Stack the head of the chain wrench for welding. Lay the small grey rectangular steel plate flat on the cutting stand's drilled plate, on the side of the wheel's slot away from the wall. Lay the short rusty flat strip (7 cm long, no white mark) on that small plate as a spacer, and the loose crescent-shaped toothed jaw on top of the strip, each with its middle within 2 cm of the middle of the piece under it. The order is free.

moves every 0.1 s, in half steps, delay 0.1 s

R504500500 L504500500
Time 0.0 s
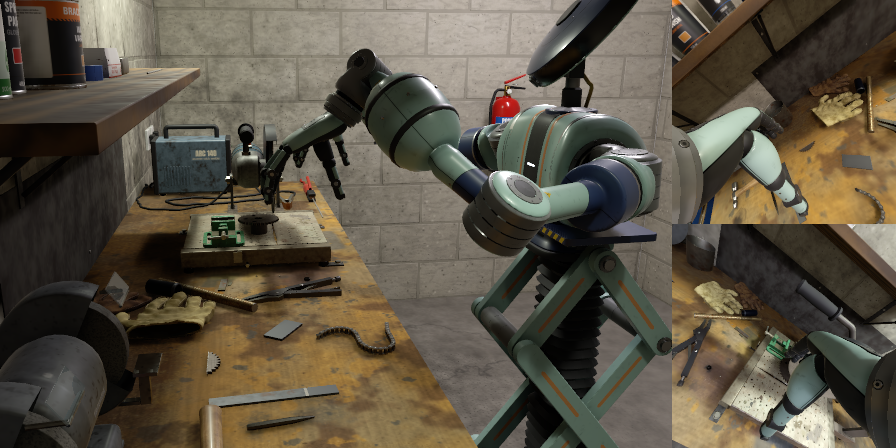C515 R489569645500600501402500483096t515488623i521606624m504606625r487607622e557568703 L485559511500600500599500516096t515512623i521394624m504394625r487393622e561554464

Rm500498500
Ri498500500m500481499r500489501
Ri496500500m500456485r500458494
Ri495500500m502445462r502437467
Rm502458456r503449447
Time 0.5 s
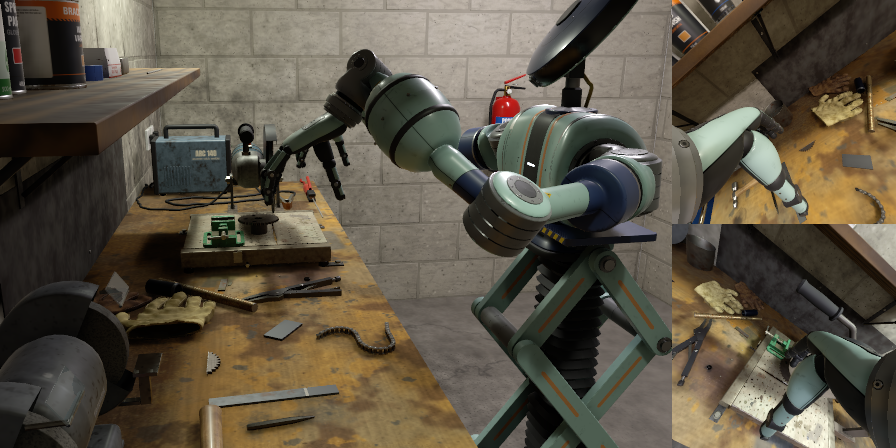C515 R489569645500600500402501483092t515488623i519606624m504584623r487591622e557568703 L485559511500600500599500515096t515512623i521394624m504394625r487393622e561554464

Ri498500500m502482468r502477457
Rr501496479
Rm500499494r500499493
Ri499500500m500500496r500500495
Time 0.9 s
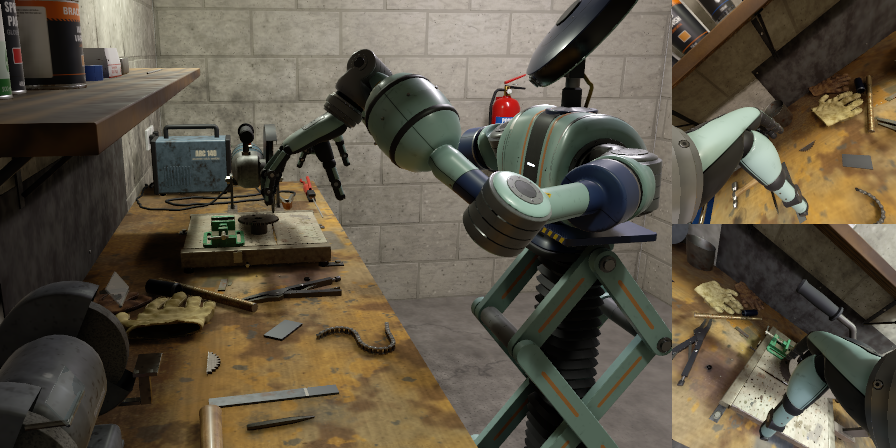C515 R490569645500600500402501483072t515488623i516605624m506544579r490540571e557568703 L485559511500600500599500516096t515512623i521394624m504394625r487393622e561554464

R504500498t500503501i500496501 L500498496
R503502492500502500500t500507501i500493501 L492498487
R501508478500504500500t500510501i500490501 L483498474
R499514460500508502500t500511500i500490500 L473498459
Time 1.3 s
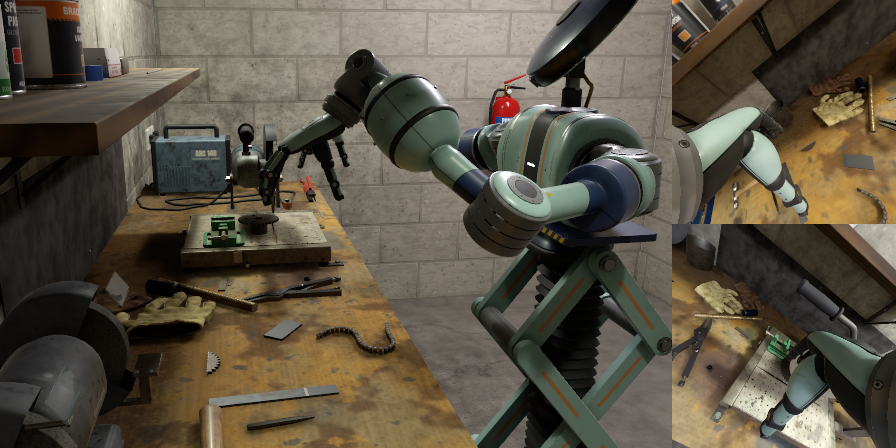C515 R490569644501600500401501483067t515491624i515601625m506544575r490540567e556568702 L484559509500600500599500516096t515512623i521394624m504394625r487393622e561554463

R497522438500510500500t500509499i500490496 L466498450
R497528420500514500500t500509495i500490491e439512443 L462498446
R496534408500516500500t500511488i500493491e439504439 L467498453
R495536404500518502500t500510486i500496493e441494438 L476500465
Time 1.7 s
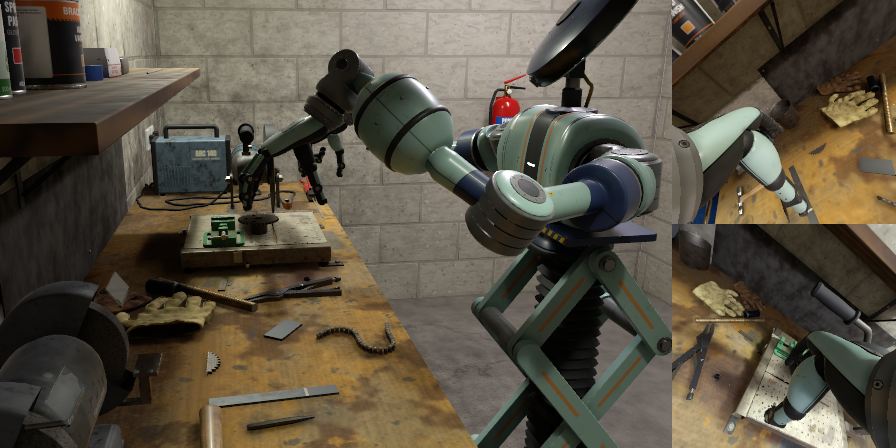C515 R489574632501600500400501491046t515504623i515586621m506544575r490540567e548570695 L477558499500600500599500515096t515512623i521394624m504394625r487393622e561554463

R495536400500518502500t500502495i500496493e440488432 L490498481
R495538402500516502500t500502495i500497494e441492424 L499500494
R495538402498516500500t500504497i500498500m500500499r500500499e445484422
R495538402498518500500t500508496i500496502m500500497r500500497e449476421
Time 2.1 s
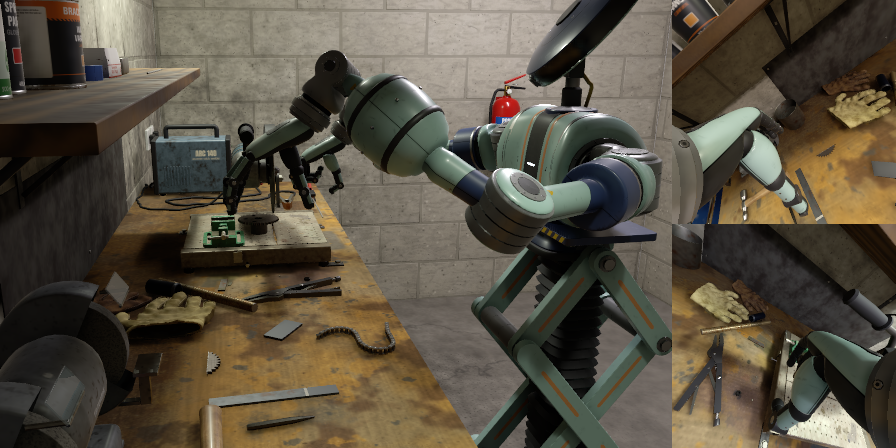C515 R487583608500600501400500505034t516513611i515580610m506544575r490540567e534567678 L473559494500600500599500516096t515512623i521394624m504394625r487393622e561553463

R495536402498518502500t500500499i500500499m500499500r500500499e452476415
R495536402500518502500m500500501r500500501e455480406
R495536402500518500500e461480402
R495536402498516500500e468490399
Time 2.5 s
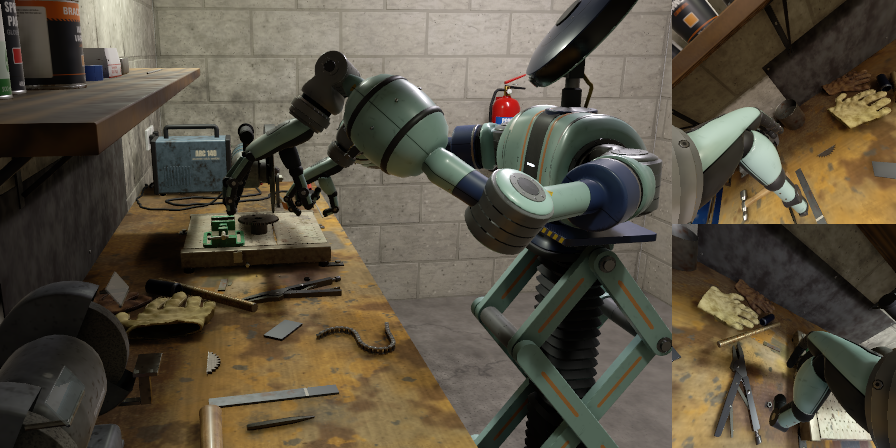C515 R485591590500600501401500517031t516515609i516579611m506543574r490540565e527562665 L473559494500600500599500516096t515512623i521394624m504394625r487393622e561553463

R495538402498516502500e474488394 L504498500
R495538404500518502500e481498387
R495538404500518502500e489516385
R495536402498518502500e497506384
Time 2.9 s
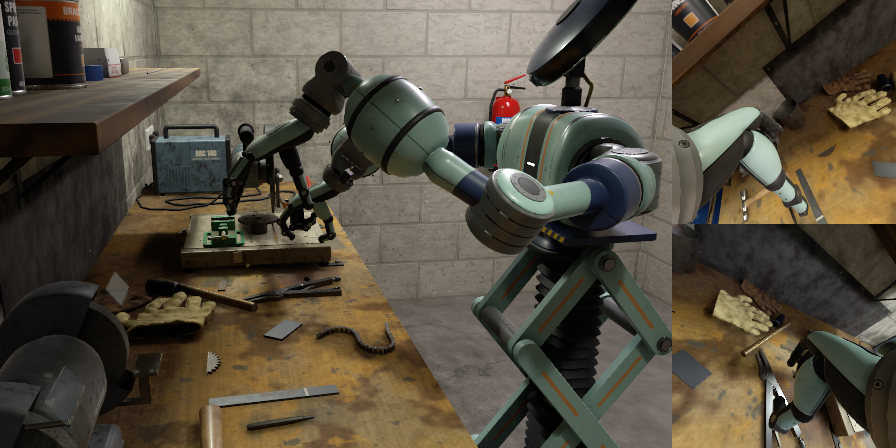C515 R484599569500600501405500530033t516514609i515580610m506544574r490540566e521559643 L473559494500600500599500516096t515512623i521394624m504394625r487393622e561553463

R498546408498516500500e503504389
R494542412498512502500e510506392
R497552424500508502500
R496548432
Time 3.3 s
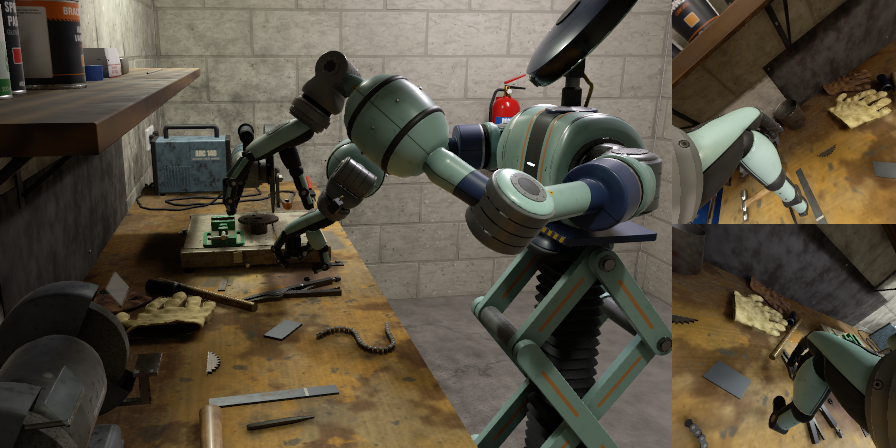C515 R482609548500600500409500541033t516514609i515580610m506544574r490540566e522559620 L473559494500600500599500516096t515512623i521394624m504394625r487393622e561554463

R498542448
R502536464
R502520480
R503508494
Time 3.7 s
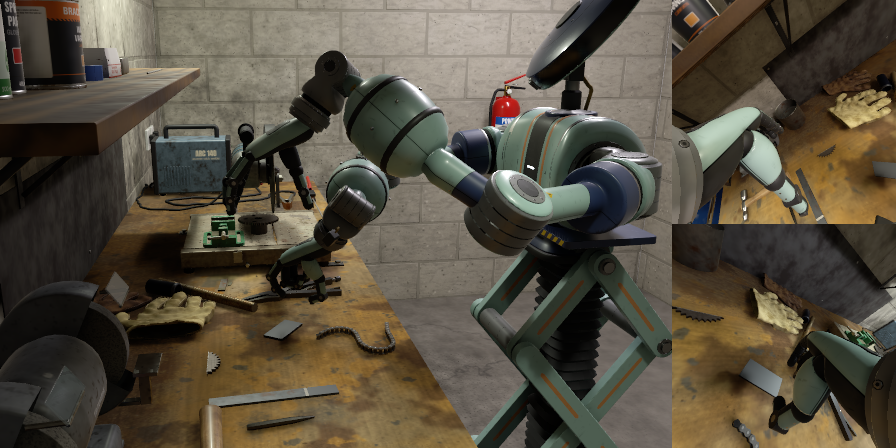C515 R481619536500600501409500542033t516514609i515580610m506544574r490540566e525565607 L473559494500600500599500516096t515512623i521394624m504394625r487393622e561554463

hold
hold
hold
L504498502
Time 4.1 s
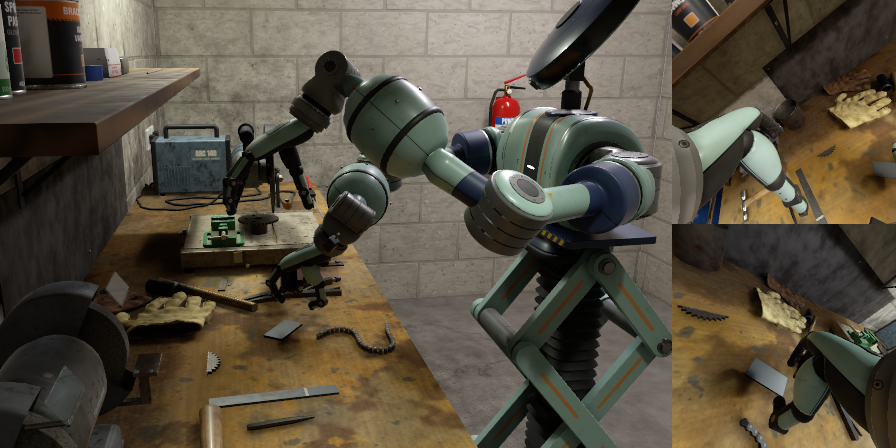C515 R481620535500600500409499542033t516514609i515580610m506544574r490540566e526565606 L473559494500600500599500516096t515512623i521394624m504394625r487393622e561554463

hold
R506496501 L506496503
hold
L506496501
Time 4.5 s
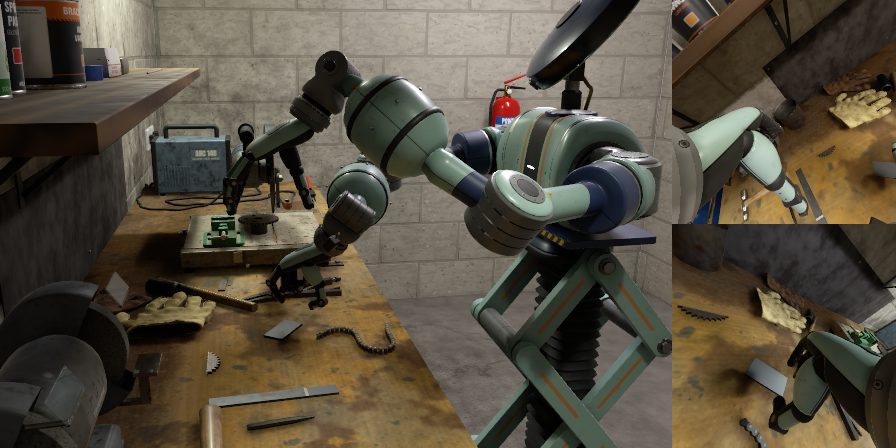C515 R481620535500600500409499542033t516514609i515580610m506544574r490540566e526565606 L473558494500600500599500515096t515512623i521394624m504394625r487393622e561554463

hold
hold
R498508500
R488520499
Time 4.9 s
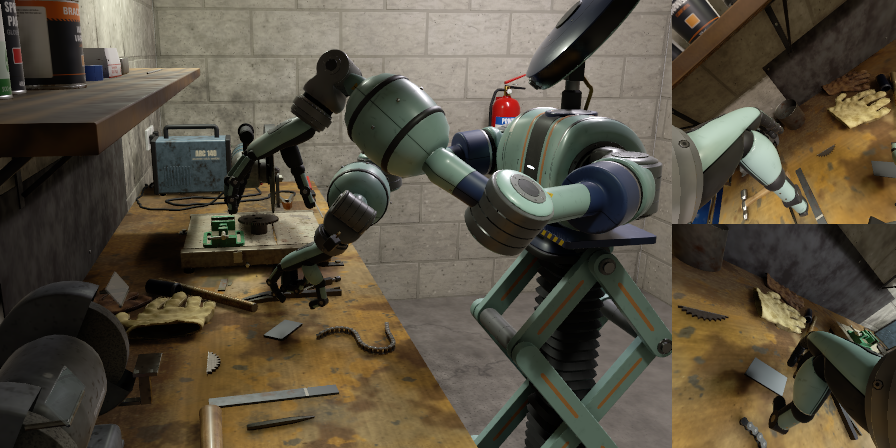C515 R481619535500600500409499542033t516514609i515580610m506544574r490540566e526565606 L473558494500600500599500515096t515512623i521394624m504394625r487393622e561554463

R480534498
R476540499
R482536498498500500500
R488528499
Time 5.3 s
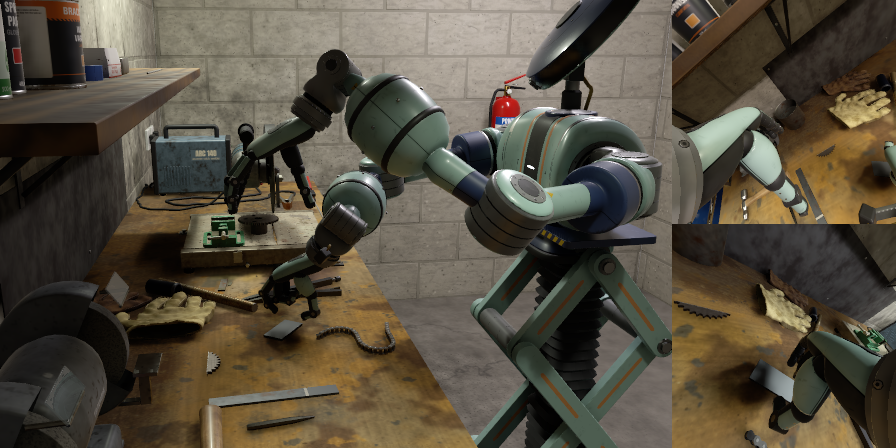C515 R476627534500600500409500542033t516514609i515580610m506544574r490540566e527570603 L473558494500600500599500516096t515512623i521394624m504394625r487393622e561554463

R496524500
R502522502
R502518502
R502516502
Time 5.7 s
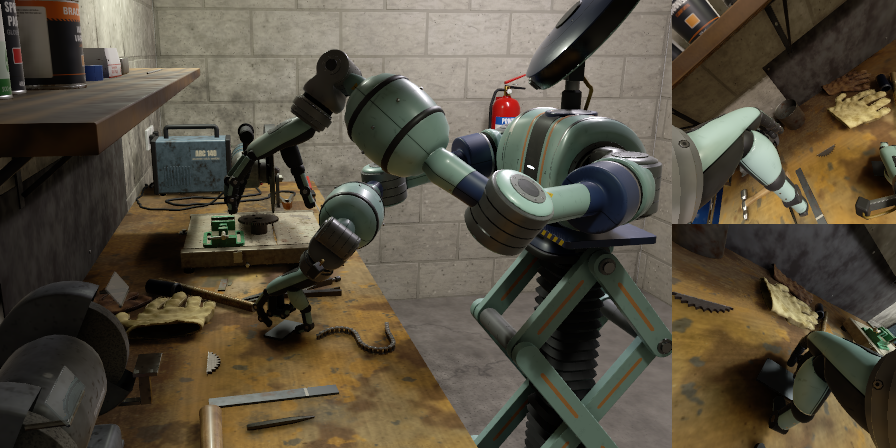C515 R475632534500600500409500542033t516514609i515580610m506544574r490540566e528572602 L473558494500600500599500516096t515512623i521394624m504394625r487393622e561554463

R504514504
hold
hold
hold
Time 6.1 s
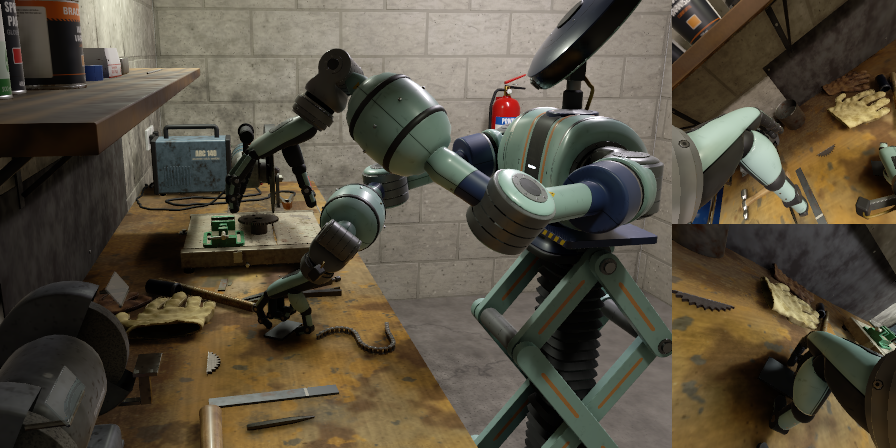C515 R475633534499600499409500542033t515515608i515580609m506544574r490540566e528573602 L474558494499600500599501516096t515512623i521394624m504394625r487393622e561554463

R502512504t501502499i500498498
R502510504t501505498i501494498
Rt501505499
R502506504t501505500
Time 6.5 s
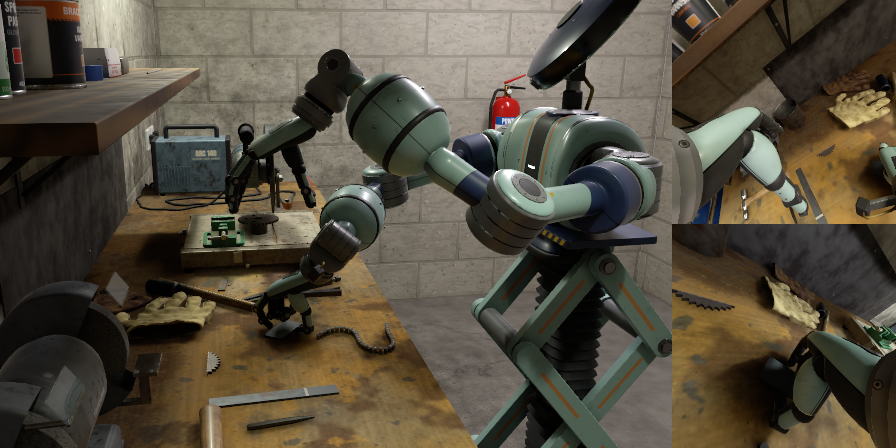C515 R475633534500600499409500542030t515516607i516578608m506544574r490540566e528573602 L474558494500600500599500516096t515512623i521394624m504394625r487393622e561554463

R502504504t501504500i500495500
Rt501504500
Ri501495500
Rt500499500i500499500
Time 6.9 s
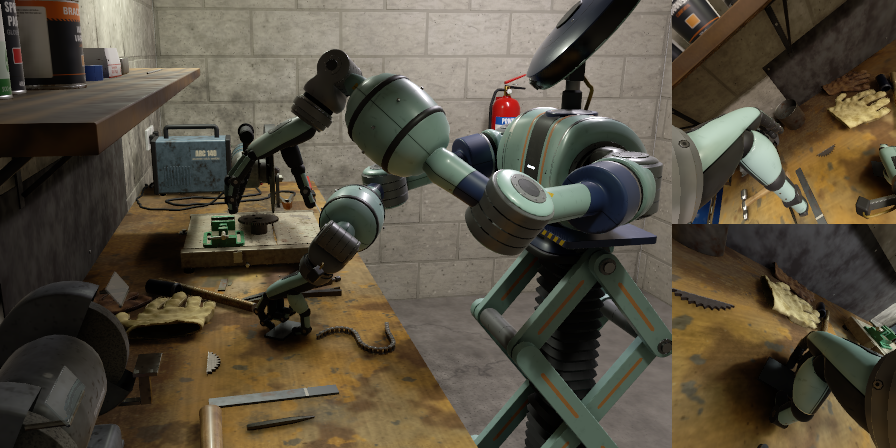C515 R475634534500600499409500542023t516520606i517572607m506544574r490540566e528573602 L474558494500600500599500516096t515512623i521394624m504394625r487393622e561554463

Rt500502500i500497499m500500498r500500499
R504502502m500500497r500500497
Rt500504500m500500497
Ri501496499m500500498r500500497
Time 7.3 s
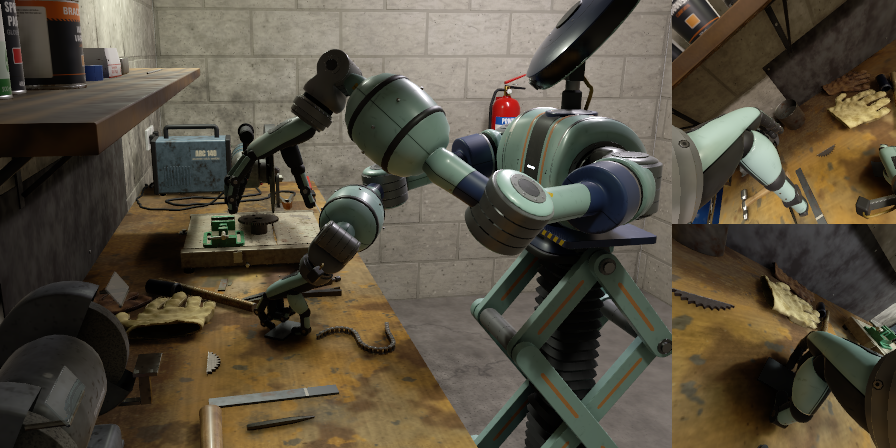C515 R475634534500600499409500542022t516521606i517571607m506544572r490540564e528573602 L474558494500600500599500516096t515512623i521394624m504394625r487393622e561554463

Rt501504499m500500498r500501498
R504492504i501495499
R504480504t501504499m500500498
R504464502t500505499i500493499r500500499
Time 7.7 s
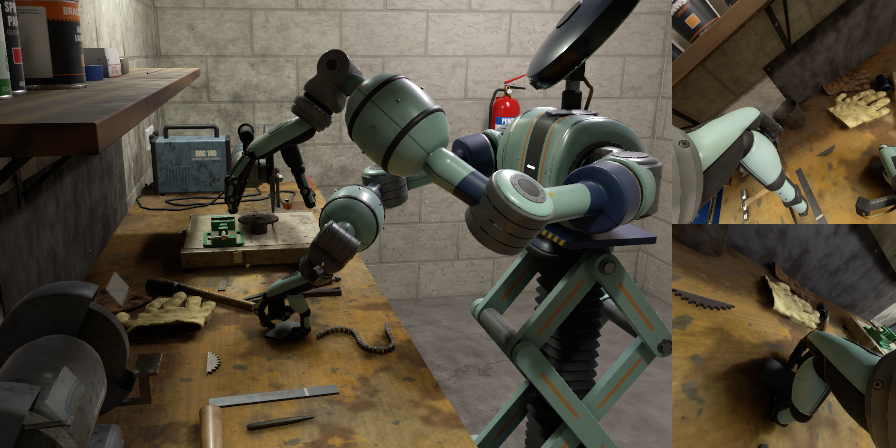C515 R475633534500600500409500542022t516521606i517572607m506544570r490541562e528573602 L474558494500600500599500516096t515512623i521394624m504394625r487393622e561554463

R504448502t500506499i501493498m500500498e501476490
R505430509t500507498i501492497r500500498e496466496
R506422521t500509497i501491496m500500498e489460513
R506436552500492498500
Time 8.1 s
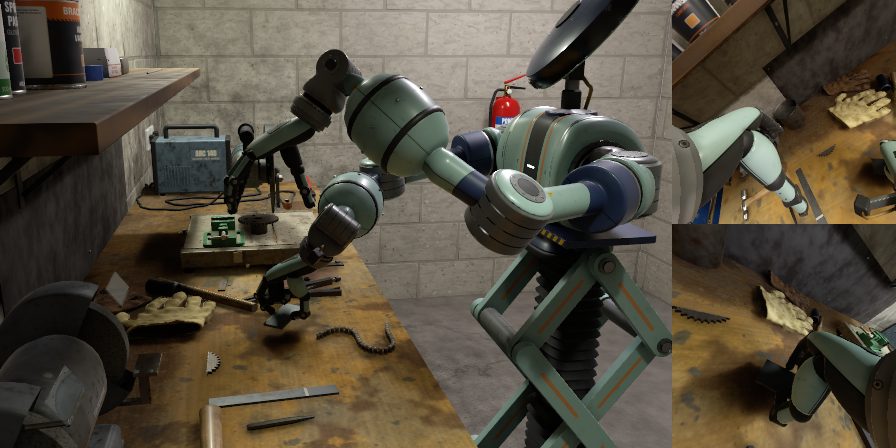C515 R475621535499600500409500542022t517521607i517571608m506544568r490541560e526564606 L473558494500600500599500516096t515512623i521394624m504394625r487393622e561553463

R505456580500484498500t500510497i502490496r500501499
R503472600500480498500
R506486608502478498500t500511496i502488495m500500498r500501498
R508492610502478498500e497502619
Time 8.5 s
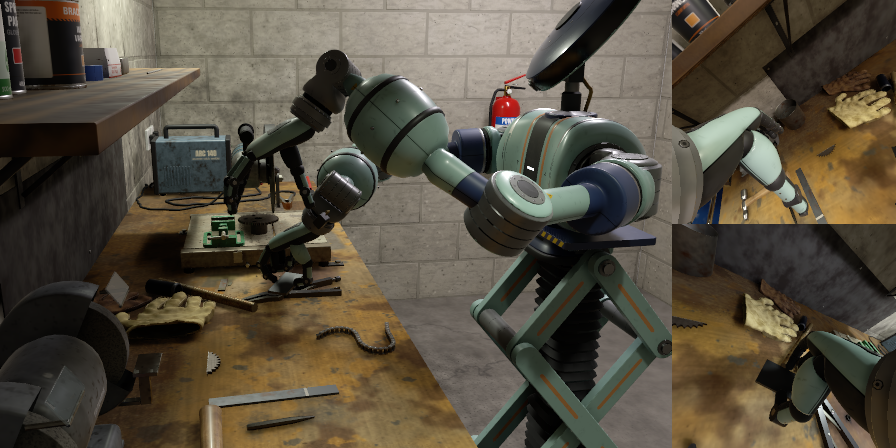C515 R475613549500600499406500533022t517521607i517571608m506544567r490542559e522562623 L473558494500600500599500516096t515512623i521394624m504394625r487393622e561554463

R508492608500478498500t501513496i502487495r500500498e505496614
R508494606500480500500
R508496608502480500500t501514495i503486494m500501498r500501499
R506490608500480498500
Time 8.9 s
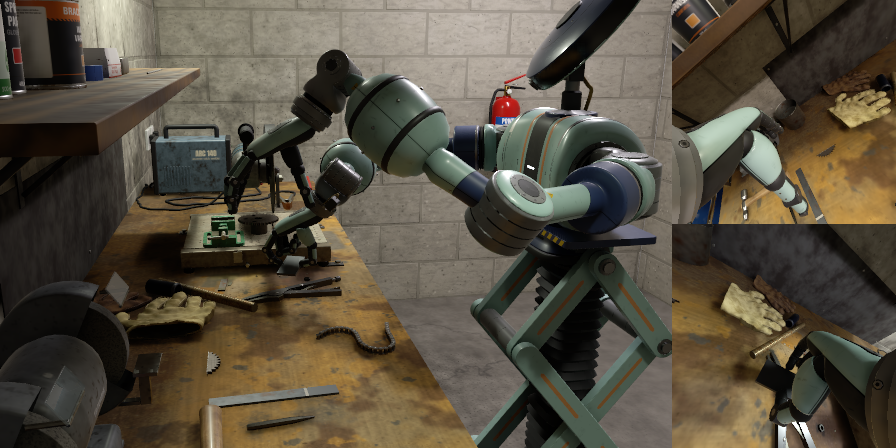C515 R476612575500600500401500516022t517521607i517571608m506544565r490542557e524561657 L473558494500600500599500516096t515512623i521394624m504394625r487393622e561554463

R506492608500480498500e538496602
R506492608500478498500
R506492608500478500500
R506494606500480500500
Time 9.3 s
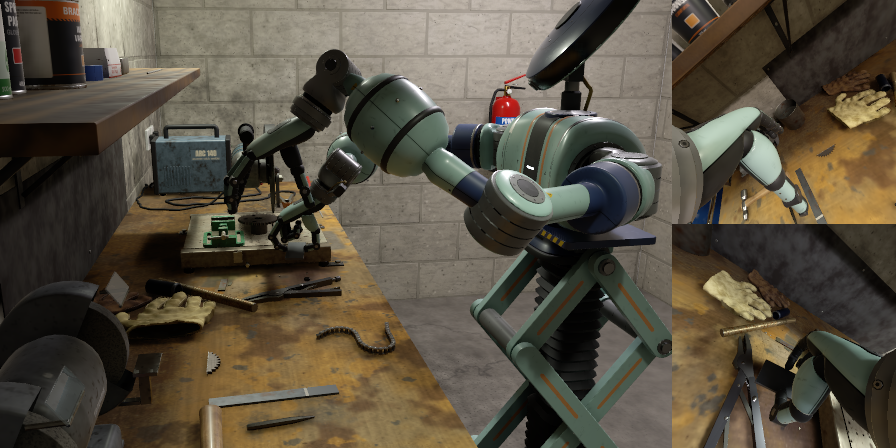C515 R476610598500600499400500500022t517521607i518571608m506545563r490543557e535560681 L473558494500600500599500516096t515512623i521394624m504394625r487393622e561554463

R506494608502480500500
R506492608500480498500e562496571
R508492608500480498500e561496561
R506492608500478500500e560494554
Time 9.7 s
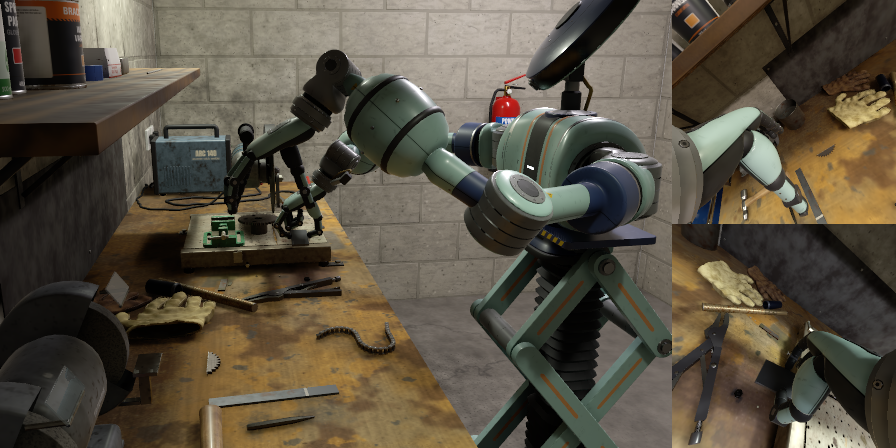C515 R476610619500600500401500486022t517521607i518571608m506545563r490543557e547559695 L473558494500600500599500515096t515512623i521394624m504394625r487393622e561554463

R506494606500478500500
R506494602500478500500
R506500592500478500500
R506508568500486500500
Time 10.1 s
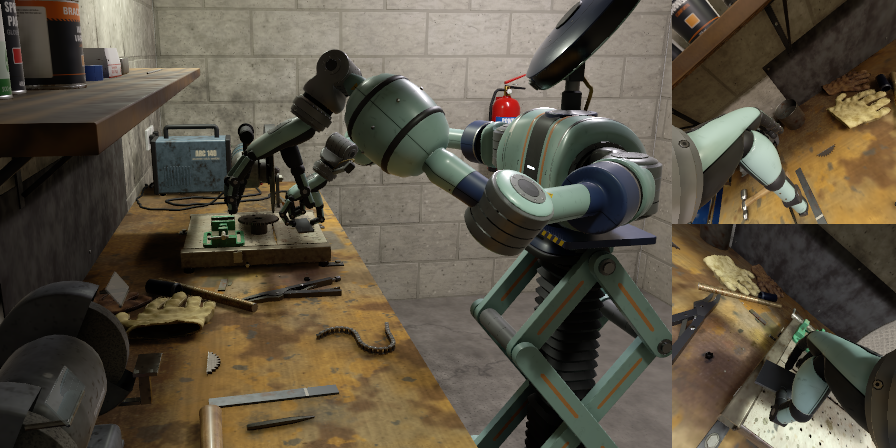C515 R477608641500600500404500471022t517521607i518571608m506545563r490543557e563558707 L473558494500600500599500516096t515512623i521394624m504394625r487393622e561554463

R505512544
R504508520
R503502506502500500500
R502498500
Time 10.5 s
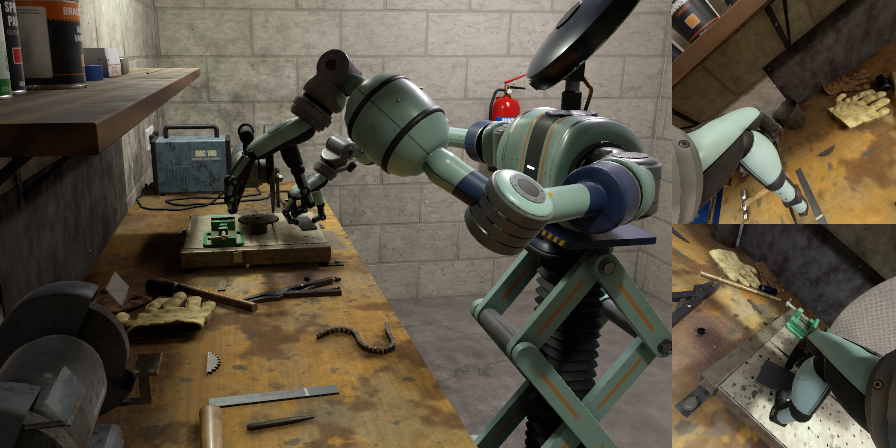C515 R477611652500600499406500465022t517521607i518571608m506545563r490543557e569559711 L473558494500600500599500516096t515512623i521394624m504394625r487393622e561554463

hold
hold
hold
R502508500
R502520500
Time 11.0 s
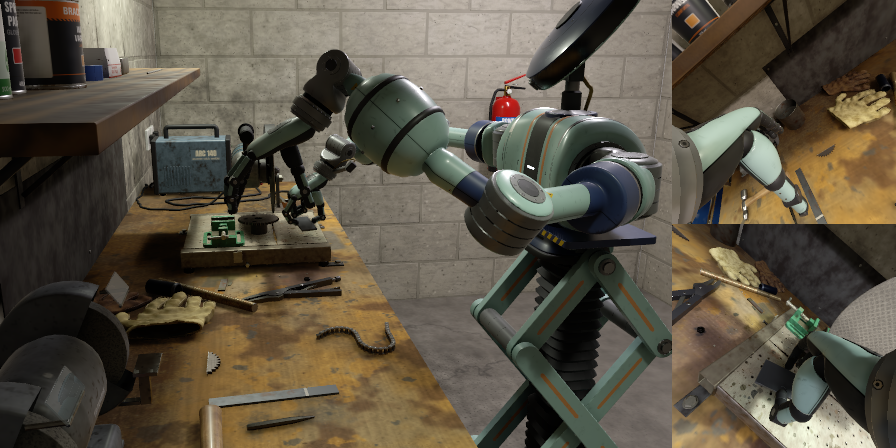C515 R477611652500600500406500465022t517521607i518571608m506545563r490543557e569559711 L473558494500600500599500516096t515512623i521394624m504394625r487393622e561554463

R502528500
R502528500
R504524500
R504518500
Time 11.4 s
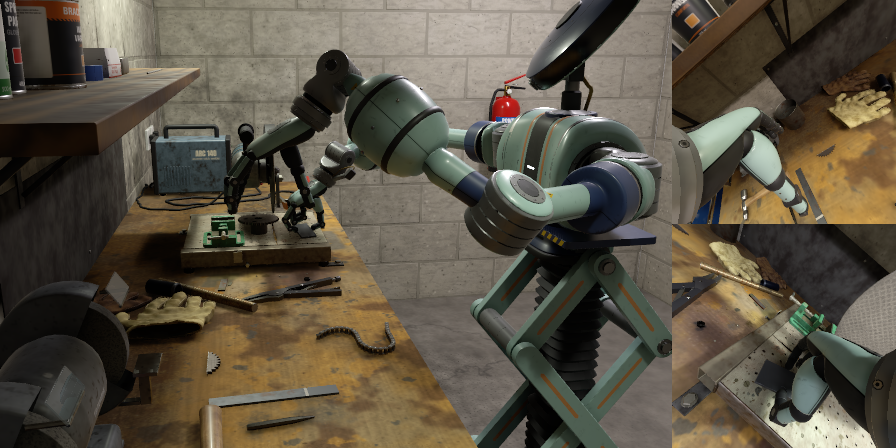C515 R477617652500600500406500465022t517521607i518571608m506545563r490543557e568560711 L473558494500600500599500516096t515512623i521394624m504394625r487393622e561554463

R504516500
R504516500
R504518500
hold
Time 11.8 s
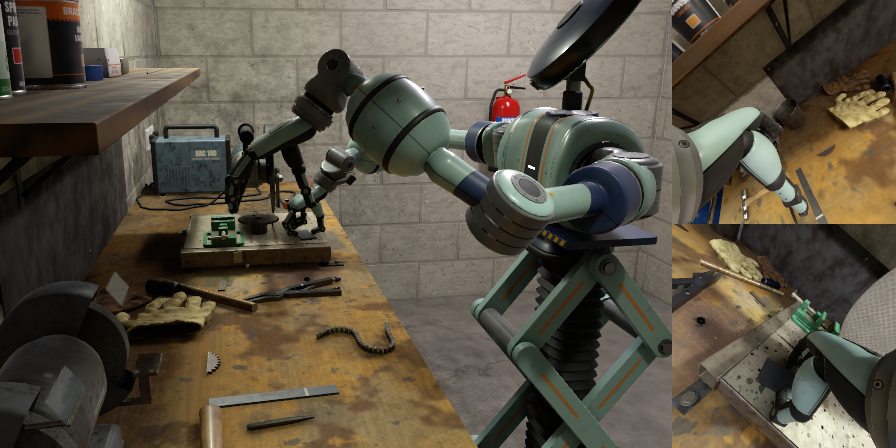C515 R477618652499600500406499465022t516521606i518571608m506545563r490543557e568561711 L474558494499600500599501516096t515512623i521394624m504394625r487393622e561554463

hold
R502512500t501507499i500492498
R502508500t500500501i500500501
R502506500t500499500i500501500
R504502500
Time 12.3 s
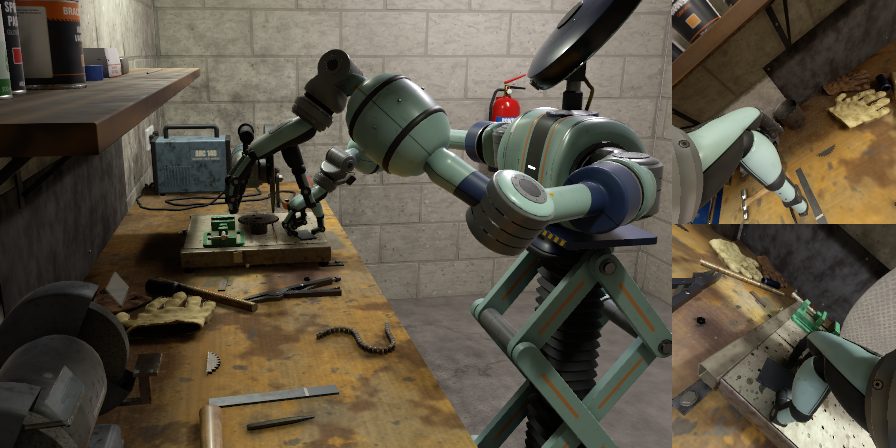C515 R477619651500600500406500465022t516521607i518571608m506545563r490543557e568561710 L474558494500600500599500516096t515512623i521394624m504394625r487393622e561554463

R504500500t500498500i500502500
Ri500502500
R504496500t498495501i500506500m500500501
Rt499496500i499505500m500499505r500498504
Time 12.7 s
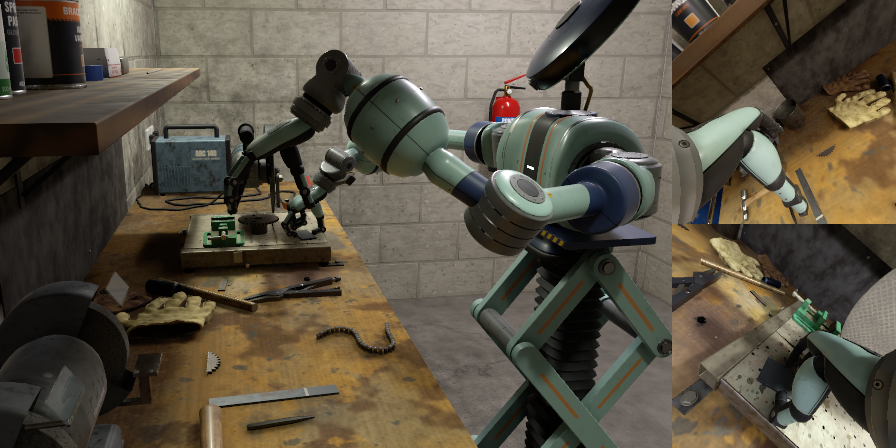C515 R477619651500600500406500465025t516519607i518573608m506545563r490543557e568561710 L473558494500600500599500516096t515512623i521394624m504394625r487393622e561554463

R502496502t500498500m500500506r500499505
Ri499501500m500500506r500499505
R502496500i499500500m500500506r500499505
R504482500m500499505
